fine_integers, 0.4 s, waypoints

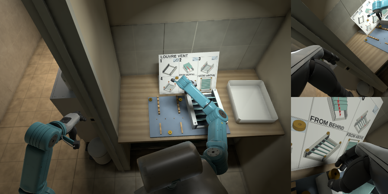R 581 -511 94, 0 0 -100, 19 -98 0, 34, tips 15 22 124, 21 71 125, 4 71 126. L 434 217 509, 0 0 -100, -82 57 0, 96, tips 15 12 123, 21 -106 124, 4 -106 125. Base. Camera 1 135 1216, 51 -26 -82, -51 -86 -4
58079,-51085,9357,31255,3016,-40,3421,1534,2184,12449,2145,7082,12516,378,7127,12550,43413,21714,50881,14502,-27837,19,9600,1516,1199,12309,2119,-10565,12424,409,-10618,12530,0,0,0

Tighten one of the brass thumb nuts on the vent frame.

58352,-50596,9351,30126,9141,-18,3412,1555,2268,12420,2202,7039,12503,381,7105,12549,43423,21716,50869,14502,-27836,19,9600,1516,1199,12309,2119,-10565,12424,409,-10619,12530,-3,-1,2
